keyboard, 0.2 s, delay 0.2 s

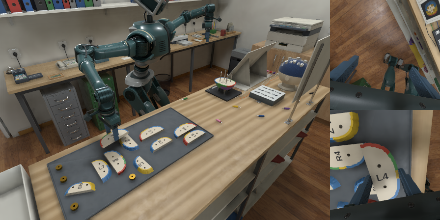R -256 577 663, -1 100 0, -72 -1 70, 57. L 323 358 1535, 0 100 0, -12 0 -99, 110. Base. Camera 642, -1 56 83, 100 2 0

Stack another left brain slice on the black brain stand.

R> d51 r11 w29 q6 x10
